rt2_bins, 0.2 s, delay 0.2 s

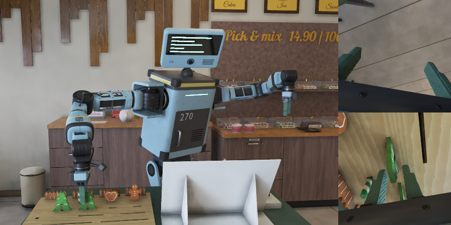R 173 -699 870, 0 0 -100, 83 -55 0, 28. L 415 431 1151, 0 -1 -100, -35 94 0, 110. Base. Camera 1323 -1241 1367, -75 65 -12, 66 76 0

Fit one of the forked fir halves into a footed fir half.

0 128 128 128 128 128 128 191 128 128 128 128 128 128 0 128 128 128
